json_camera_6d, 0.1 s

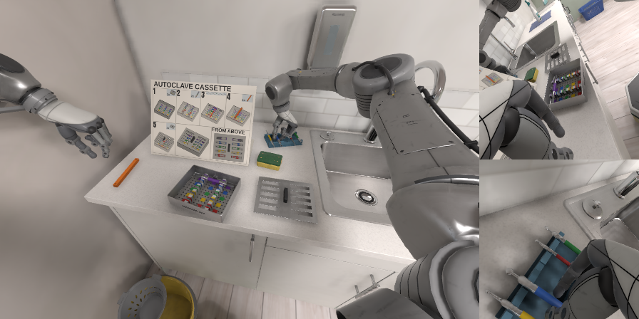R 177 -101 818, -30 75 59, 94 13 32, 6, tips 16 34 135, 17 67 136, 7 47 80, -11 43 71. L -396 -16 502, 0 75 66, -100 4 -5, 7, tips 16 -34 134, 17 -67 135, 7 -47 80, -11 -43 71. Base. Head -18 41. Camera 491, 0 -76 -66
{"right": {"position": [0.177, -0.101, 0.818], "rotation": [-0.163, -0.648, 0.744, 0.938, 0.131, 0.319], "gripper": 0.006, "thumb": [0.016, 0.034, 0.135], "index": [0.017, 0.067, 0.136], "middle": [0.007, 0.047, 0.080], "ring": [-0.011, 0.043, 0.071]}, "left": {"position": [-0.396, -0.016, 0.502], "rotation": [0.065, 0.656, -0.752, -0.998, 0.042, -0.050], "gripper": 0.007, "thumb": [0.016, -0.034, 0.134], "index": [0.017, -0.067, 0.135], "middle": [0.007, -0.047, 0.080], "ring": [-0.011, -0.043, 0.071]}, "base": [0.000, 0.000, 0.000], "head": [-0.309, 0.710]}

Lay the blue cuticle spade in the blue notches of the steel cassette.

{"right": {"position": [0.177, -0.101, 0.818], "rotation": [-0.163, -0.648, 0.744, 0.938, 0.131, 0.320], "gripper": 0.003, "thumb": [0.017, 0.037, 0.135], "index": [0.017, 0.064, 0.136], "middle": [0.007, 0.047, 0.079], "ring": [-0.011, 0.044, 0.070]}, "left": {"position": [-0.396, -0.016, 0.502], "rotation": [0.065, 0.656, -0.752, -0.998, 0.042, -0.050], "gripper": 0.007, "thumb": [0.016, -0.034, 0.135], "index": [0.016, -0.067, 0.135], "middle": [0.007, -0.047, 0.080], "ring": [-0.011, -0.043, 0.071]}, "base": [0.000, 0.000, 0.000], "head": [-0.307, 0.709]}
